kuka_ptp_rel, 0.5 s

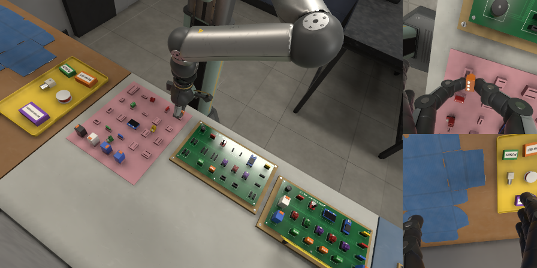R joints -34 137 23 90 -69 37 30, 536 -449 333, 0 0 -100, 0 100 0, 126, tips 0 -75 145, 23 74 147, 0 74 147, -23 74 147. L joints 90 47 -116 127 -68 -11 2, 356 205 59, -8 -2 -100, 96 26 -8, 6, tips 0 13 144, 23 -84 142, 0 -10 146, -23 -85 142. Torso joints 780. Base. Camera 795 484 728, -51 -21 -84, -56 82 13

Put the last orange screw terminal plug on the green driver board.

R: PTP_REL {A1 -0.22, A2 -0.05, A3 -0.01, A4 -0.08, A5 0.16, A6 -0.09, A7 0.01}
L: PTP_REL {A1 1.62, A2 14.81, A3 2.60, A4 -3.21, A5 -0.31, A6 2.68, A7 31.87}
L: GRIP(0.0)
L: SET_index({index_x 0.0, index_y 2.5, index_z 1.1})
L: SET_ring({ring_x 0.0, ring_y 2.0, ring_z 0.7})
SET_torso({t1 1.3})
